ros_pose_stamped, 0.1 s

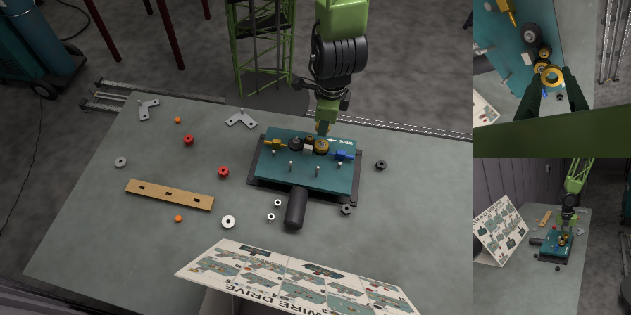R 797 -45 969, 0 1 -100, -89 46 0, 36. Base. Camera 1264 -305 1648, -54 3 -84, 20 97 -10
pose: {position: {x: 0.7971, y: -0.0448, z: 0.9695}, orientation: {x: -0.519, y: 0.855, z: 0.003, w: 0.002}}
gripper: {position: 0.0356}
base: {forward: 0.0000, left: 0.0000, turn_left: 0.000}

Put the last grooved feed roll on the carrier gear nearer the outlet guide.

pose: {position: {x: 0.7920, y: -0.0898, z: 0.9634}, orientation: {x: -0.519, y: 0.855, z: 0.002, w: 0.000}}
gripper: {position: 0.0239}
